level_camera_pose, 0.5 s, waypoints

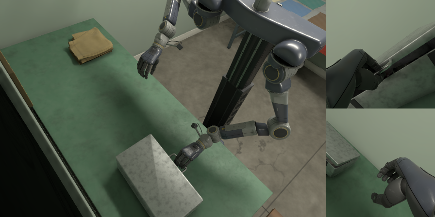R 11 868 847, -13 97 -22, -56 -26 -79, 39, tips 15 20 124, 21 74 125, 4 74 126, -13 74 122, -27 77 109. L 178 1110 483, -50 78 -38, 62 63 47, 0, tips 12 -50 120, 18 -54 125, 3 -51 123, -12 -46 120, -28 -59 109. Base. Camera 2041, 8 80 59, 100 -10 0
R503717462487597478444474421039t500500500i500500500m500500500r500500500l500500500 L545777371450578462562563547000t500500500i500500500m500500500r500500500l500500500 B500500500

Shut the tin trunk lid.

Rm500499500r500499500 L545779371451579463563562547000t505482491i501516493m501505498r500499500 B500501500
